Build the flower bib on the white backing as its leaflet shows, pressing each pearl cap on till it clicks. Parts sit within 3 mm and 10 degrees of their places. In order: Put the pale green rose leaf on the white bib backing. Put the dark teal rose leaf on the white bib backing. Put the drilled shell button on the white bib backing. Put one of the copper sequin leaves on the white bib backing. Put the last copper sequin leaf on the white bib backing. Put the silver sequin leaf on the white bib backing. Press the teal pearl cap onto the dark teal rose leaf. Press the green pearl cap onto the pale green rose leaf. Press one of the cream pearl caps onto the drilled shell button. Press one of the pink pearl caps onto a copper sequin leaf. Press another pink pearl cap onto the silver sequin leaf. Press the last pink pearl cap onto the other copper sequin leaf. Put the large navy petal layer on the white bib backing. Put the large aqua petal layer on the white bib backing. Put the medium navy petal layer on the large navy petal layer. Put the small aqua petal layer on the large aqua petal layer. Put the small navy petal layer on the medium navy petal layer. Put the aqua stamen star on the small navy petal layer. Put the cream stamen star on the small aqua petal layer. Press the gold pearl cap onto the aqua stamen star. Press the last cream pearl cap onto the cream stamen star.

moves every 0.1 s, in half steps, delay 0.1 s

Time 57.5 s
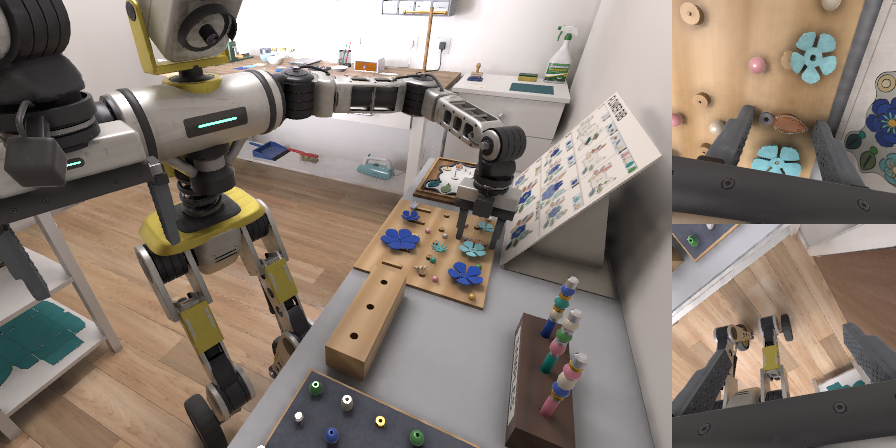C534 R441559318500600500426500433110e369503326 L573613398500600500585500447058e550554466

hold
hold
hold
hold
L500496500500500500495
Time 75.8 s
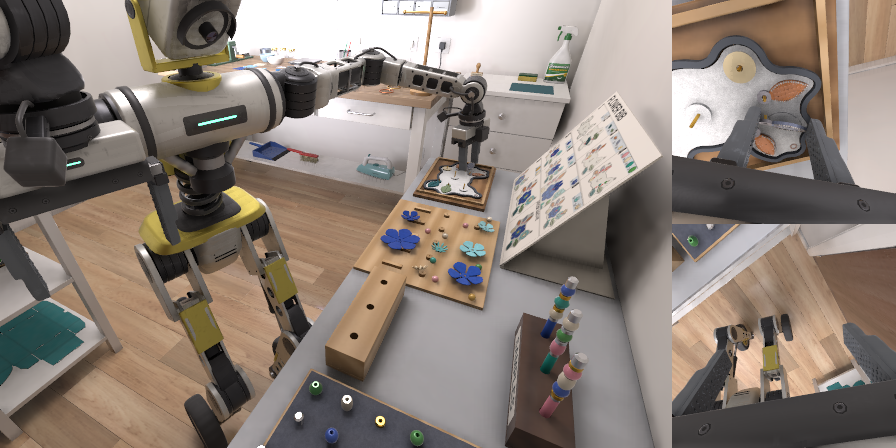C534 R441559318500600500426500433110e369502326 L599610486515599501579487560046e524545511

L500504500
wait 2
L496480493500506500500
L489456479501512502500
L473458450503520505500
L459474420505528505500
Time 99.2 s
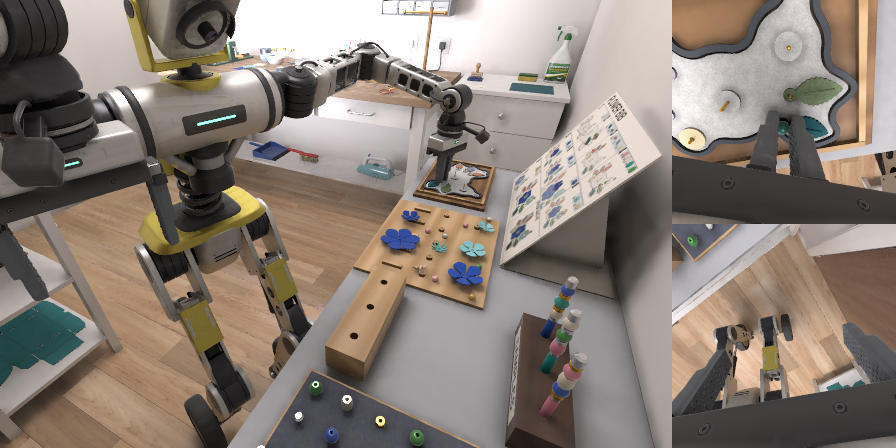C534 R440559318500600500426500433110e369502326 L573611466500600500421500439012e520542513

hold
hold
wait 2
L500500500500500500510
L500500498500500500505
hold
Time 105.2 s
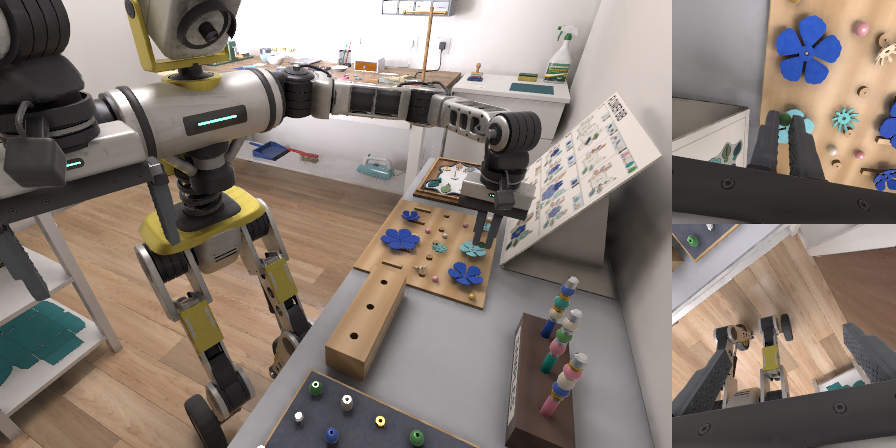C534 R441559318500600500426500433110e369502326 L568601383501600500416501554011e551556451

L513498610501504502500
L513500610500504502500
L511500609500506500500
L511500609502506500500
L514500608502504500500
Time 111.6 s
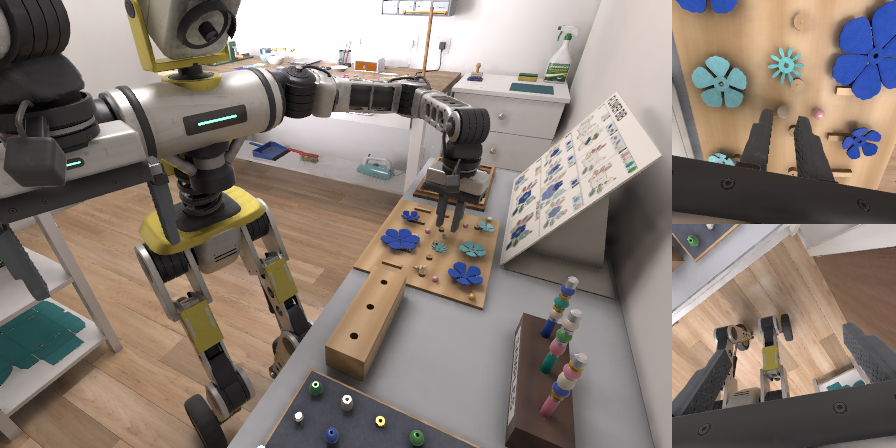C534 R441559318500600500426500433110e369502326 L558607402500600500423500563022e548557474

L500524498
L500520500
L500514500
hold
L500502500
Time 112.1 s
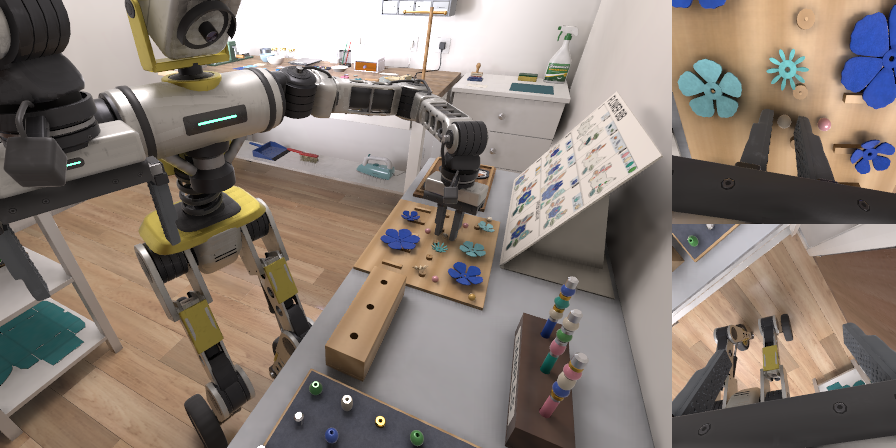C534 R441559318500600500426500433110e369502326 L558612402500600500423500563022e548559474

L500500500500500498478
hold
L500500500
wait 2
L500494500
L500488500
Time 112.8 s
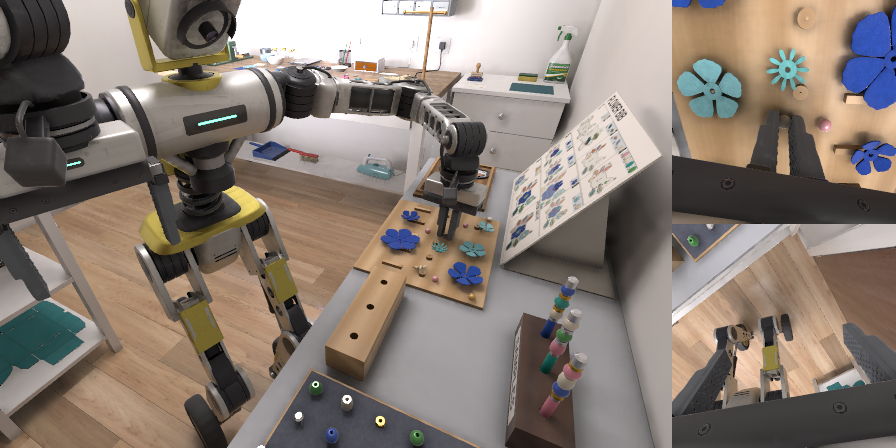C534 R441559318500600500426500433110e369502326 L558612402501600500423500563012e548559474

L500478500
L500472500
L500474500
L500480500
hold
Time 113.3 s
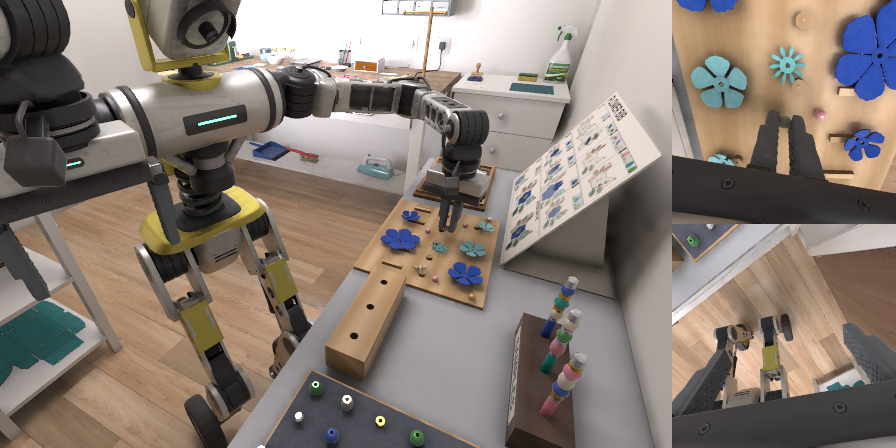C534 R441559318500600500426500433110e369502326 L558607402501600500423500563012e548557474

hold
L500498502
L505484515
L511470533
L518476562500500502500
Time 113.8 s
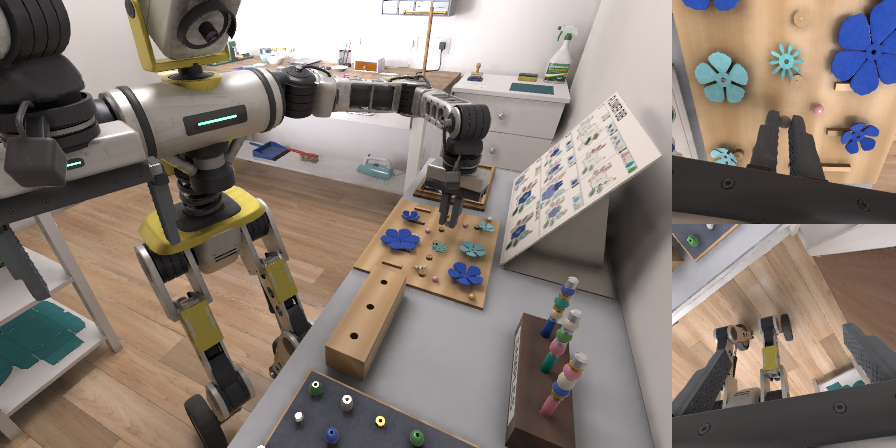C534 R441559318500600500426500433110e369502326 L559604403501600500423500563012e548556475

L525490586
L528498597
L530500600500502500500
L530500600
L528500597
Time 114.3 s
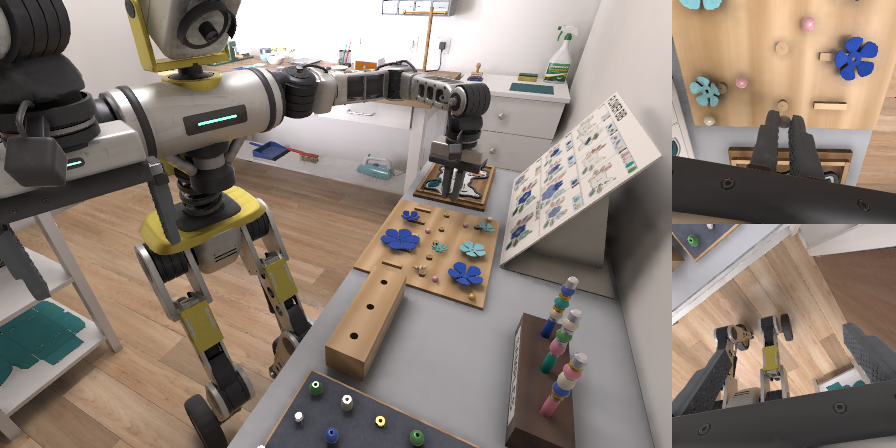C534 R441559318500600500426500433110e369502326 L565601426500600500423500564012e540550494

L528500597
L530500600
L530500600
L530500598e459482535
L528500597500502500500e464490529
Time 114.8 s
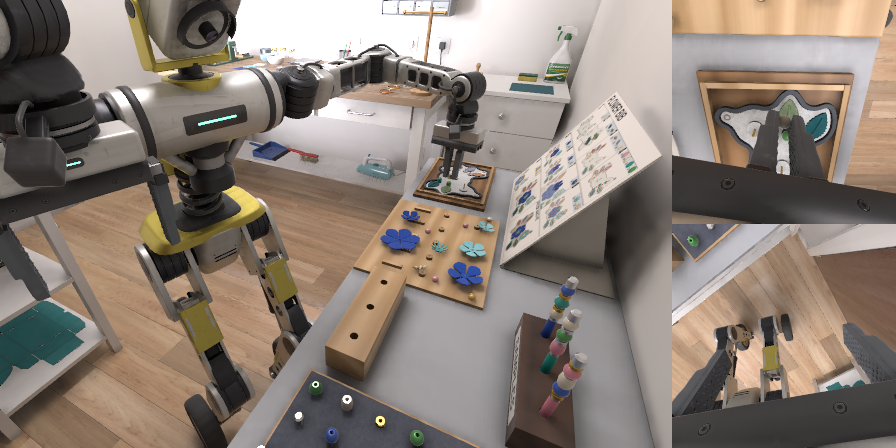C534 R441559318500600500426500433110e369502326 L574601454500600500423500564012e527543509

L528502597
L529502595
L526504588
L522514573
L516524555
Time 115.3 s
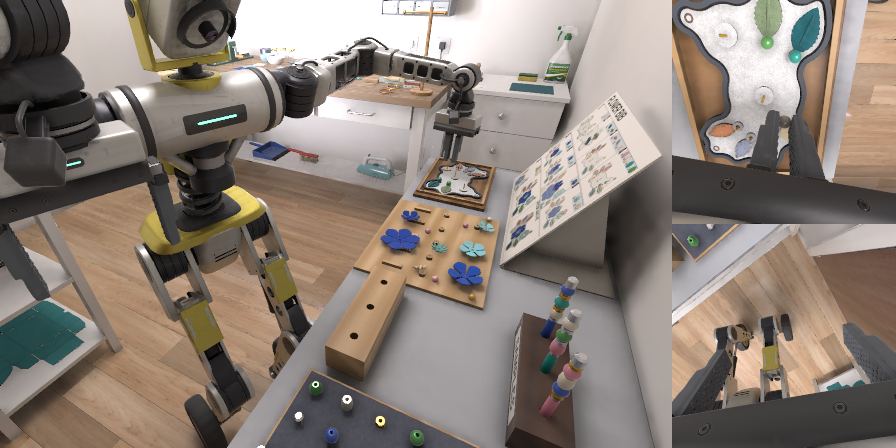C534 R441559318500600500426500433110e369502326 L581601480500600499424500565012e518540515

L509528531
L504526509
L500516500
L500506500
hold
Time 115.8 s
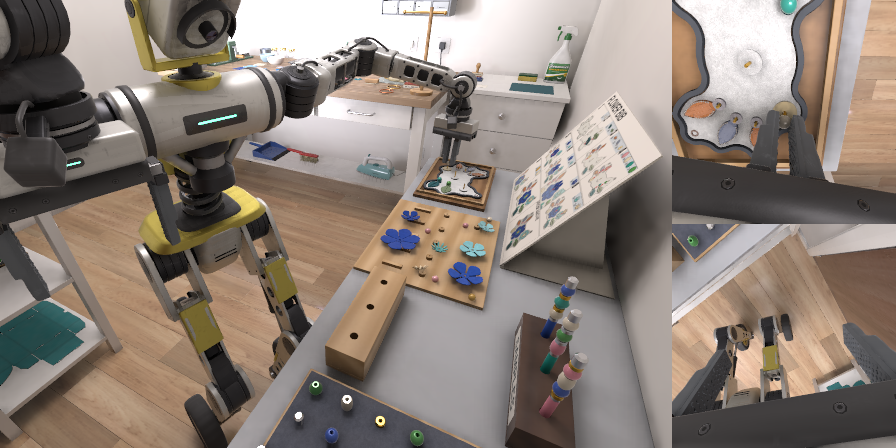C534 R441559318500600500426500433110e369502326 L584607488500600500424500565012e518539515

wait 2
L500502498
hold
L500504500
L500504500
L500506500
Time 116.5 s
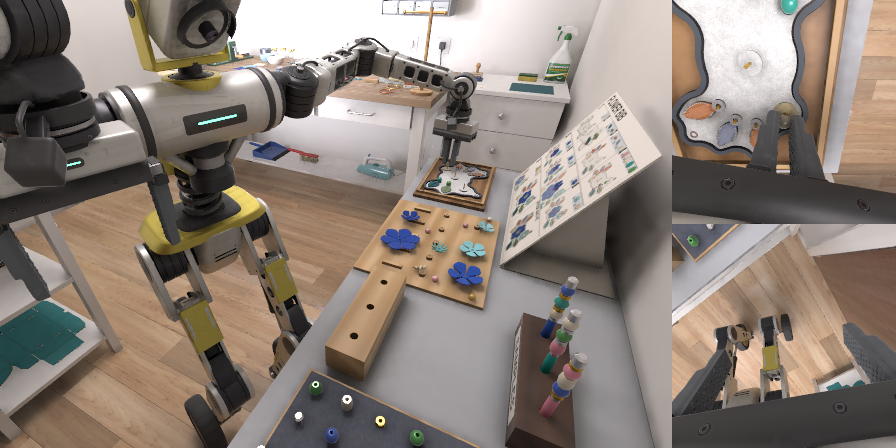C534 R441559318500600500426500433110e369502326 L584608487500600500424500565012e518540515

L500508500
L500510500
L500512500
L500512500
L500500500
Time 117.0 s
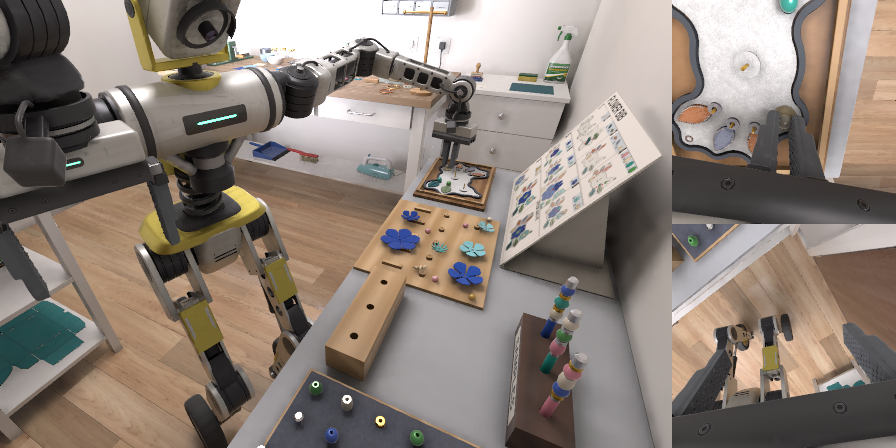C534 R441559318500600500426500433110e369502326 L584610487500600500424500565012e518540514

hold
hold
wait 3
L500500500500500500510
L500500500500500500505
hold
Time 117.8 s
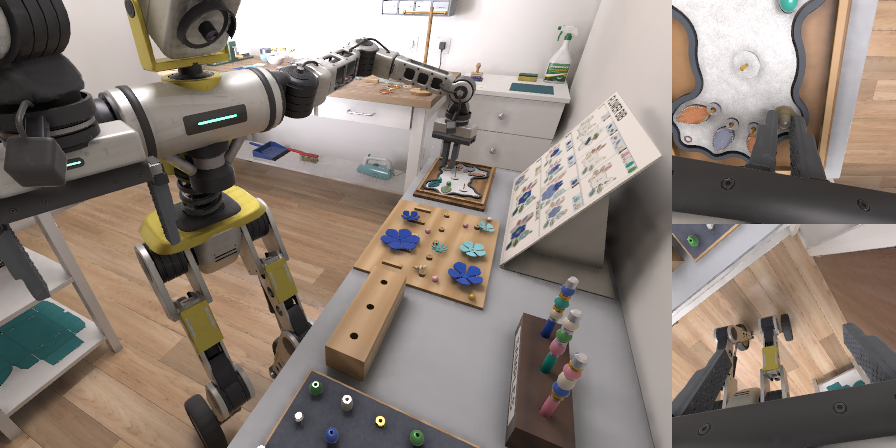C534 R441559318500600500426500433110e369502326 L584610487500600500424500565021e518540514

hold
L500498500
L498482500
L497462495500502500506
L487456470500504500500
L474462436500506500500
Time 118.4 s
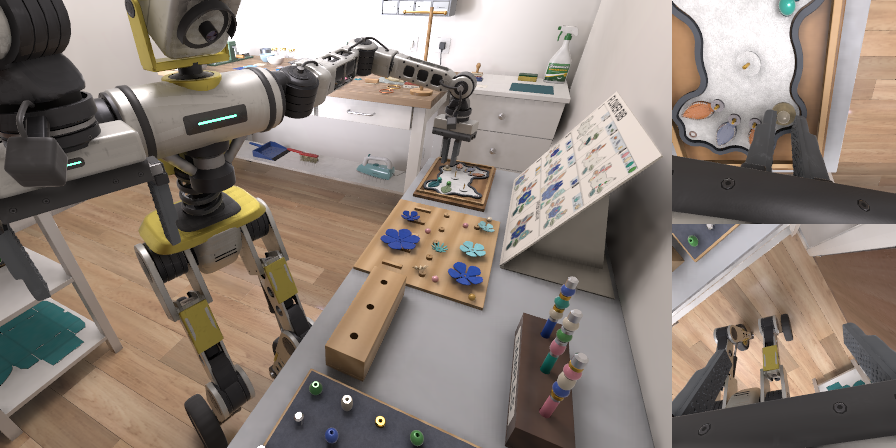C534 R441559318500600500426500433110e369502326 L583606487500600500424500565022e518539515

L464476416500510500500
L460492406500512502500
L459500402500512502500
L459500402500512500500
L459500404500512500500
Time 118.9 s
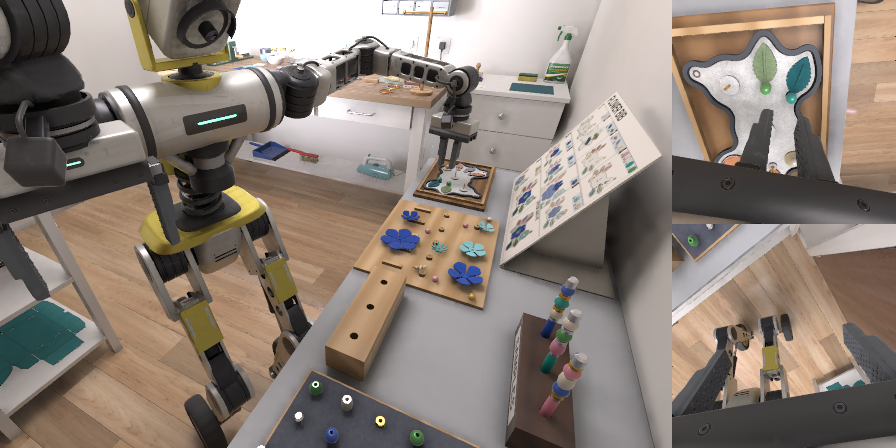C534 R441559318500600500426500433110e369502326 L574601465500600500431500572023e521539513

L459500404500514500500
L459500404500514500500
L459500402500514502500
L459500402500514502500
L459500402498512500500
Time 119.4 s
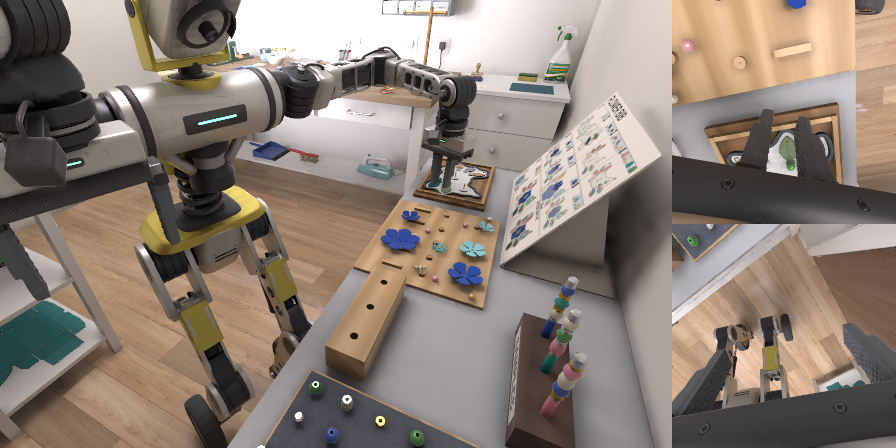C534 R441559318500600500426500433110e369502326 L562600438500600501440499580023e532546503

L460500406498512500500
L463502411500510500500e544522426
L467508422500508500500e535518432
L474512436500506500500
L483522461
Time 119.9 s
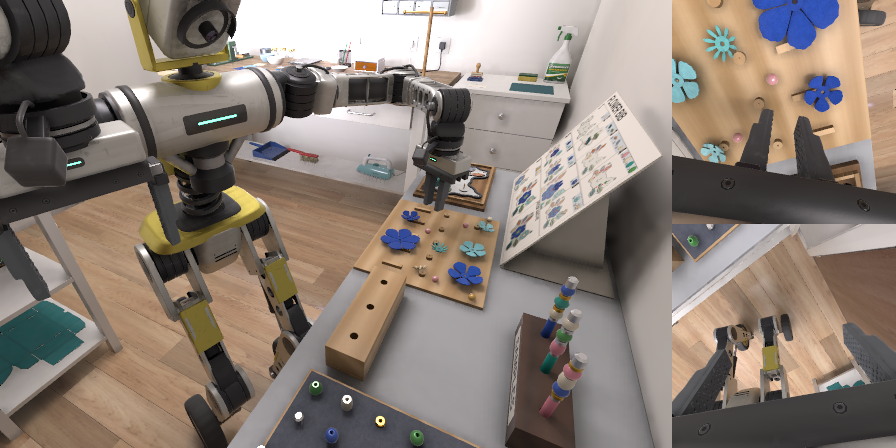C534 R441559318500600500426500433110e369502326 L552601413500600500449500586023e545554484

L494526482498502500500
L497518495
hold
hold
L502512500
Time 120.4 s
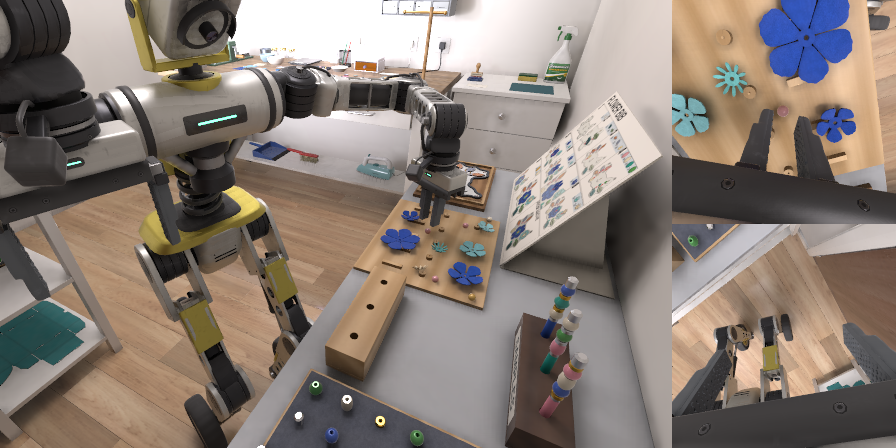C534 R441559318500600500426500433110e369502326 L549606407500600500451500587023e546556479

L504524499
L504528501
L500524500502500500500
L500516500
L500512500
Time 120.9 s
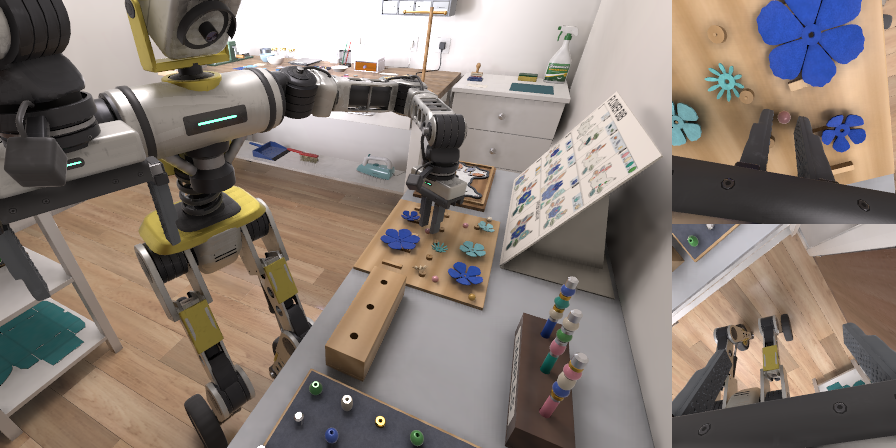C534 R441559318500600500426500433110e369502326 L550611407500600500451500587023e546558479

hold
hold
L500500500500500500478
hold
hold
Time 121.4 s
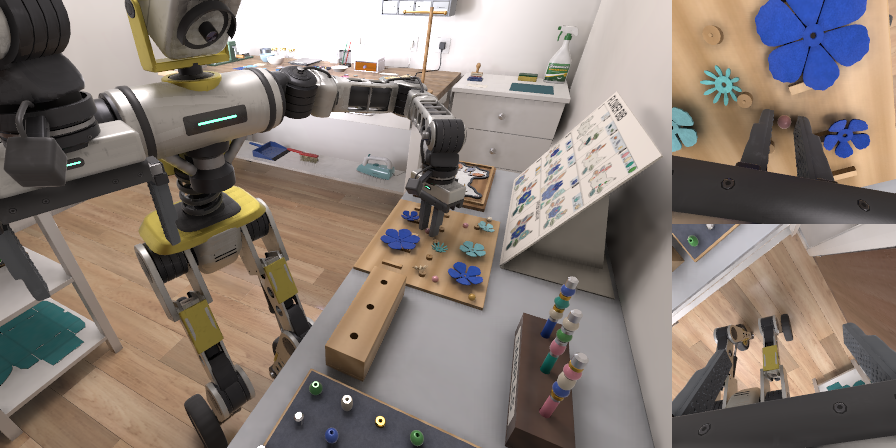C534 R441559318500600500426500433110e369502326 L550613407500600501451499587012e546558479

hold
L500498500
L500494500
L500488500
L500480500
L500474500
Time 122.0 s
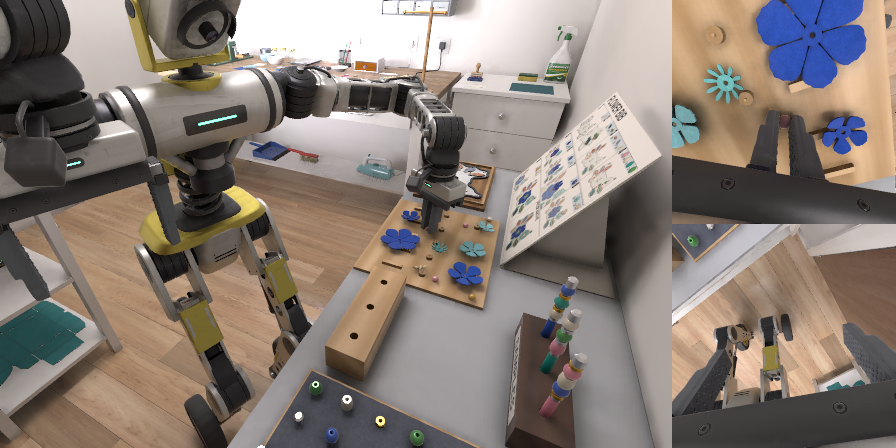C534 R441559318500600500426500433110e369502326 L550611407500600501451499587012e546558479

L500474500
L500478500
hold
hold
L500500500
